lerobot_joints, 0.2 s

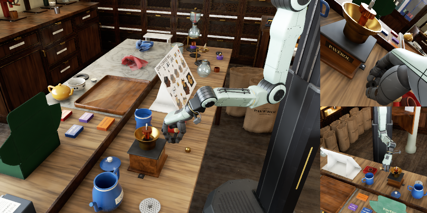R joints -16 -7 111 -25 -75 42, 516 51 68, 1 0 -100, 90 -44 1, 14, tips 20 39 148, 31 71 150, 8 72 150, -13 51 68. Torso joints 768. Base. Camera 697 994 817, -11 -85 -52, -99 13 0
{"j1.pos": -15.6, "j2.pos": -7.2, "j3.pos": 110.5, "j4.pos": -24.7, "j5.pos": -75.0, "j6.pos": 42.4, "grip.pos": 12, "thumb_x.pos": 19.5, "thumb_y.pos": 38.9, "thumb_z.pos": 148.3, "index_x.pos": 30.8, "index_y.pos": 70.7, "index_z.pos": 149.6, "middle_x.pos": 8.2, "middle_y.pos": 72.5, "middle_z.pos": 149.8, "ring_x.pos": -13.4, "ring_y.pos": 50.7, "ring_z.pos": 68.1, "t1.pos": 768.3, "forward.pos": 0.0, "left.pos": 0.0, "turn_left.pos": 0.0}

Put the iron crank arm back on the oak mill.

{"j1.pos": -15.7, "j2.pos": -7.2, "j3.pos": 109.9, "j4.pos": -24.8, "j5.pos": -74.5, "j6.pos": 42.7, "grip.pos": 0, "thumb_x.pos": 21.7, "thumb_y.pos": 60.6, "thumb_z.pos": 141.1, "index_x.pos": 28.8, "index_y.pos": 60.5, "index_z.pos": 146.4, "middle_x.pos": 7.7, "middle_y.pos": 61.3, "middle_z.pos": 144.6, "ring_x.pos": -13.4, "ring_y.pos": 51.6, "ring_z.pos": 67.2, "t1.pos": 794.3, "forward.pos": 0.0, "left.pos": 0.0, "turn_left.pos": 0.0}
